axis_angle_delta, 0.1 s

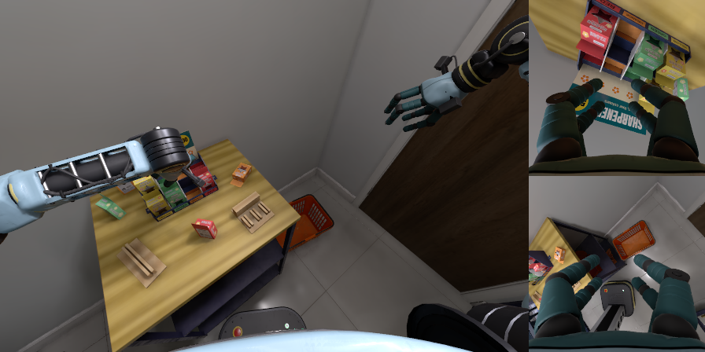R 531 -418 290, 39 25 -88, -14 -93 -33, 44, tips 19 -30 131, 19 30 132, -19 30 131, -19 -30 131. L 522 212 173, 55 31 -77, -72 65 -25, 37, tips 18 26 131, 19 -27 131, -19 -26 131, -19 26 131. Base. Camera 130 -10 575, 64 -7 -77, -10 -99 0

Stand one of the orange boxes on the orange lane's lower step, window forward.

right position: 0.0 0.0 0.0; rotation: -0.93 0.04 -0.36 0.1; gripper: 4.5; thumb: 0.0 -0.1 0.0; index: 0.0 0.1 0.0; middle: 0.0 0.0 0.0; ring: 0.0 -0.1 0.0
left position: -1.3 6.9 3.9; rotation: -0.63 0.07 0.77 18.8; gripper: 3.4; thumb: 0.0 -0.1 0.0; index: 0.0 0.1 0.0; middle: 0.0 0.1 0.0; ring: 0.0 0.0 0.1
